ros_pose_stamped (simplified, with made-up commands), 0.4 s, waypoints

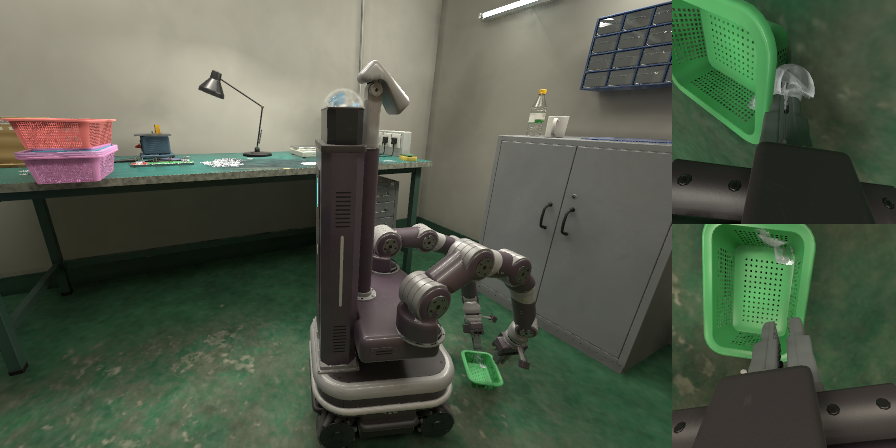R 476 -10 122, -1 34 -94, 100 0 0, 11. L 482 116 44, -1 -56 -83, 30 79 -54, 2. Base. Camera -261 -845 963, 12 94 -32, 99 -13 2
right_pose: {position: {x: 0.4765, y: -0.0096, z: 0.1224}, orientation: {x: -0.695, y: -0.698, z: -0.120, w: 0.124}}
right_gripper: {position: 0.0109}
left_pose: {position: {x: 0.4822, y: 0.1159, z: 0.0438}, orientation: {x: 0.145, y: 0.945, z: -0.290, w: 0.037}}
left_gripper: {position: 0.0019}
base: {forward: 0.0000, left: 0.0000, turn_left: 0.000}

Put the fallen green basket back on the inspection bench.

right_pose: {position: {x: 0.4764, y: -0.0096, z: 0.1223}, orientation: {x: -0.695, y: -0.698, z: -0.120, w: 0.124}}
left_pose: {position: {x: 0.4820, y: 0.1160, z: 0.0428}, orientation: {x: 0.147, y: 0.946, z: -0.286, w: 0.038}}
left_gripper: {position: 0.0000}
